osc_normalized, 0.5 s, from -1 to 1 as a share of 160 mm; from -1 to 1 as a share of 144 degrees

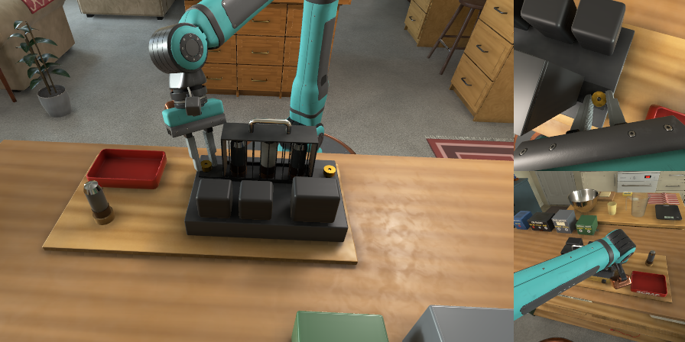R 615 -171 80, 29 25 -92, 65 -76 0, 23. Base. Camera 1117 36 547, -72 -14 -68, -21 98 2

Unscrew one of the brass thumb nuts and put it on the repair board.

[0.021, -0.008, -0.001, 0.001, 0.001, 0.287, 1.00, -0.001, 0.000, 0.000]
